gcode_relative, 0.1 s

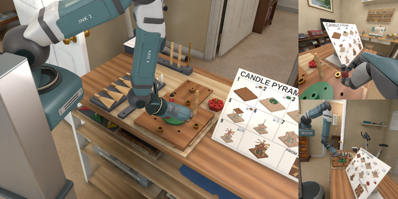R 355 -363 123, 60 -5 -80, -5 -100 3, 8, tips 15 31 124, 16 63 125, 7 45 63. Base. Camera -418 -545 843, 72 30 -63, 38 -92 -1

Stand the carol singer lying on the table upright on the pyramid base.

G91 G1 X1.3 Y4.7 Z-11.6 A1.6 B-1.7 C-1.3 S0.0
